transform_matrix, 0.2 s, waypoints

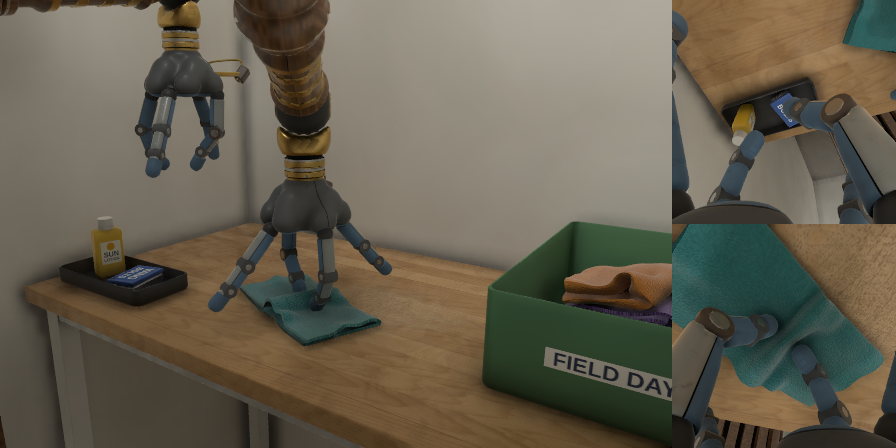R 487 -25 24, 0 -1 -100, -47 -88 1, 29, tips 0 -23 179, 145 0 159, 0 26 179, -143 0 160. L 509 232 209, 0 0 -100, 37 -93 0, 38, tips 0 12 179, 116 0 177, 0 -45 178, -129 0 171. Base. Camera -181 -481 339, 83 50 -25, 52 -86 0
right matrix: 0.881 -0.474 0.001 0.487 -0.474 -0.881 -0.008 -0.025 0.005 0.007 -1.000 0.024; gripper: 0.029; thumb: 0.000 -0.023 0.179; index: 0.145 0.000 0.159; middle: 0.000 0.026 0.179; ring: -0.143 0.000 0.160
left matrix: 0.927 0.374 -0.002 0.509 0.374 -0.927 0.001 0.232 -0.001 -0.001 -1.000 0.209; gripper: 0.038; thumb: 0.000 0.012 0.179; index: 0.116 0.000 0.177; middle: 0.000 -0.045 0.178; ring: -0.129 0.000 0.171
base: 0.000 0.000 0.000

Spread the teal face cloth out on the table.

right matrix: 0.881 -0.474 0.001 0.487 -0.474 -0.881 -0.008 -0.025 0.004 0.007 -1.000 0.023; gripper: 0.019; thumb: 0.000 -0.018 0.179; index: 0.146 0.000 0.158; middle: 0.000 0.020 0.179; ring: -0.147 0.000 0.157
left matrix: 0.927 0.374 -0.002 0.509 0.374 -0.927 0.001 0.232 -0.001 -0.001 -1.000 0.208; gripper: 0.037; index: 0.115 0.000 0.177
